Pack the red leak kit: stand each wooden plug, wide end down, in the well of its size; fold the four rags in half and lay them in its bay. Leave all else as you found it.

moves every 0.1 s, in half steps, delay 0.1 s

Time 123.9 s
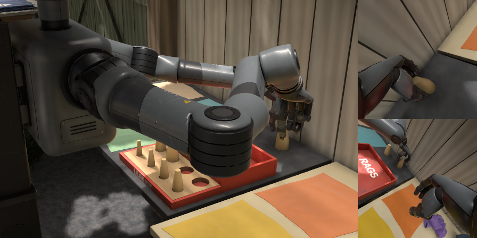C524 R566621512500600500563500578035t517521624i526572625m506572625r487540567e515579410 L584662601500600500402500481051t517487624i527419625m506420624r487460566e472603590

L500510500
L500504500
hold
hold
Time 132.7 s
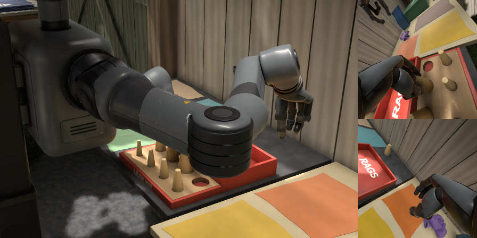C524 R566621512500600500563500578035t517521624i526572625m506572625r487540567e515579410 L504658554503600504413501549025t517474623i525432624m506434624r486457556e410622617

L499508499t500490498
L500508500
hold
hold
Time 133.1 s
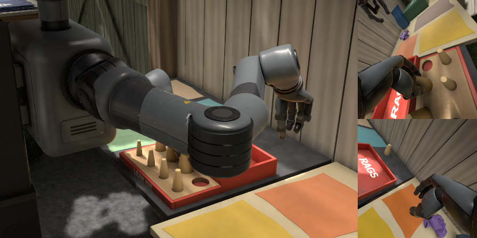C524 R566621512500600500563500578035t517521624i526572625m506572625r487540567e515579410 L504660554503600504413501549025t517475623i525432624m506434624r486457556e410623616

hold
Lt501495499i500503499m500503499
Lt501500500i500501500m500501500
Lt500501500i500499500m500499500
Lt500501500i500498500m500498500
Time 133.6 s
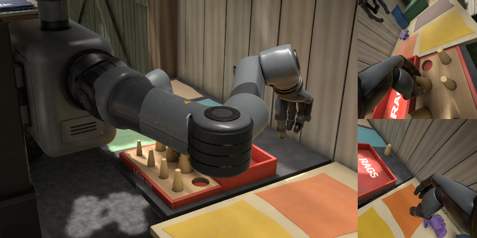C524 R566621512500600500563500578035t517521624i526572625m506572625r487540567e515579410 L504660554503600504413501549026t517475624i525432624m506434624r486457556e410623616

Lt500502500i500497500m500497500
Lt500503500i500497500m500497500
Lt500508500i501492500m500491500r500501504
Lt500512500i501488500m500487501r500503506
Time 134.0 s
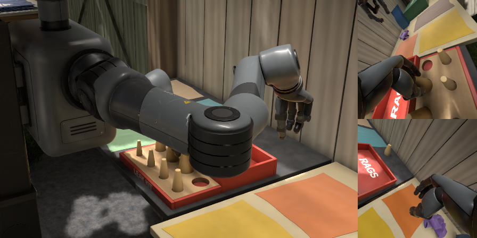C524 R566621512500600500563500578035t517521624i526572625m506572625r487540567e515579410 L504660554503600504413501549033t517478624i526428624m506431624r486457556e410623616

Li501491500r500502507
Lt500505500m500494500r500501506
Lr500500504
Lm500499500r500500503
